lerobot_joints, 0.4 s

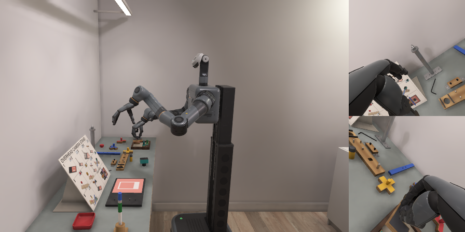R joints -5 51 -16 119 35 -57 20, 507 -294 108, 0 2 -100, 97 25 0, 9, tips 16 32 124, 24 58 125, 6 58 125, -13 40 63. L joints 44 50 -34 120 41 -93 56, 587 152 335, 0 0 -100, -100 0 0, 96, tips 17 13 122, 29 -106 123, 6 -107 125, -18 -107 121. Torso joints 744. Base. Camera 488 1769 716, -13 -97 -20, -99 13 3
{"right_j1.pos": -4.9, "right_j2.pos": 50.7, "right_j3.pos": -16.4, "right_j4.pos": 118.9, "right_j5.pos": 35.0, "right_j6.pos": -56.9, "right_j7.pos": 19.7, "right_grip.pos": 10, "right_thumb_x.pos": 16.4, "right_thumb_y.pos": 32.3, "right_thumb_z.pos": 123.7, "right_index_x.pos": 24.5, "right_index_y.pos": 58.0, "right_index_z.pos": 125.2, "right_middle_x.pos": 5.6, "right_middle_y.pos": 58.0, "right_middle_z.pos": 125.1, "right_ring_x.pos": -13.2, "right_ring_y.pos": 40.4, "right_ring_z.pos": 62.5, "left_j1.pos": 43.5, "left_j2.pos": 50.1, "left_j3.pos": -34.0, "left_j4.pos": 120.3, "left_j5.pos": 40.7, "left_j6.pos": -93.4, "left_j7.pos": 56.2, "left_grip.pos": 100, "left_thumb_x.pos": 16.8, "left_thumb_y.pos": 12.6, "left_thumb_z.pos": 122.0, "left_index_x.pos": 29.1, "left_index_y.pos": -106.0, "left_index_z.pos": 123.5, "left_middle_x.pos": 5.6, "left_middle_y.pos": -106.9, "left_middle_z.pos": 124.6, "left_ring_x.pos": -18.0, "left_ring_y.pos": -107.0, "left_ring_z.pos": 121.0, "t1.pos": 743.7, "forward.pos": 0.0, "left.pos": 0.0, "turn_left.pos": 0.0}

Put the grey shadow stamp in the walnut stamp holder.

{"right_j1.pos": -6.3, "right_j2.pos": 47.7, "right_j3.pos": -15.6, "right_j4.pos": 117.9, "right_j5.pos": 27.8, "right_j6.pos": -58.8, "right_j7.pos": 27.1, "right_grip.pos": 0, "right_thumb_x.pos": 17.1, "right_thumb_y.pos": 37.8, "right_thumb_z.pos": 122.8, "right_index_x.pos": 24.5, "right_index_y.pos": 54.6, "right_index_z.pos": 124.3, "right_middle_x.pos": 5.6, "right_middle_y.pos": 57.0, "right_middle_z.pos": 124.7, "right_ring_x.pos": -13.4, "right_ring_y.pos": 40.6, "right_ring_z.pos": 62.0, "left_j1.pos": 43.5, "left_j2.pos": 50.1, "left_j3.pos": -34.0, "left_j4.pos": 120.3, "left_j5.pos": 40.7, "left_j6.pos": -93.4, "left_j7.pos": 56.2, "left_grip.pos": 100, "left_thumb_x.pos": 16.8, "left_thumb_y.pos": 12.6, "left_thumb_z.pos": 122.0, "left_index_x.pos": 29.1, "left_index_y.pos": -106.0, "left_index_z.pos": 123.5, "left_middle_x.pos": 5.6, "left_middle_y.pos": -106.9, "left_middle_z.pos": 124.6, "left_ring_x.pos": -18.0, "left_ring_y.pos": -107.0, "left_ring_z.pos": 121.0, "t1.pos": 743.7, "forward.pos": 0.0, "left.pos": 0.0, "turn_left.pos": 0.0}
